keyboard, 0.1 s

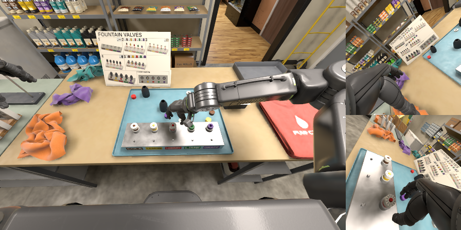R 14 423 295, 2 100 -1, -79 2 62, 44, tips 12 11 104, 20 68 106, 5 68 105, -8 34 50, -18 33 45. L -409 220 245, 0 100 0, 3 0 -100, 81, tips 13 10 103, 18 -89 104, 3 -89 105, -11 -90 102, -24 -88 86. Base. Head -1 53. Camera 527, 0 80 60, 100 0 0

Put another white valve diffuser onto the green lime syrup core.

R> d6 f1 w11 q8 z4
